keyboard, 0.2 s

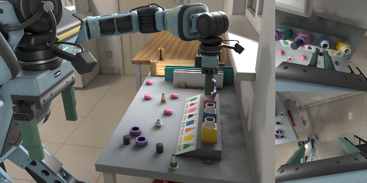R -155 245 397, 0 100 0, -23 0 -97, 110. L 209 362 800, -1 100 -1, -24 -1 -97, 19. Base. Camera 515, -2 41 91, 100 5 0

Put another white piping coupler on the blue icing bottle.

L> d3 f11 s11 x8
